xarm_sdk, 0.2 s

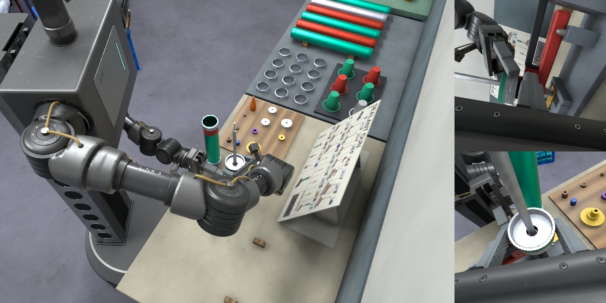R 449 -41 111, -58 59 -57, 71 70 0, 73. L 401 -55 79, 90 -43 0, 0 0 -100, 0. Base. Camera 472 -694 1109, -4 58 -82, 100 4 -2
right.set_servo_cartesian([448.7, -40.5, 111.2, 179.8, -55.5, 134.7])
right.set_gripper_position(562)
left.set_servo_cartesian([401.2, -55.5, 79.0, -90.1, 0.0, -115.2])
left.set_gripper_position(0)
base.move(0.0, 0.0, 0.0)

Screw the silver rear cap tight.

right.set_servo_cartesian([451.3, -38.9, 113.8, 180.0, -55.2, 151.0])
right.set_gripper_position(462)
left.set_servo_cartesian([400.9, -55.1, 79.2, -90.1, 0.0, -115.3])
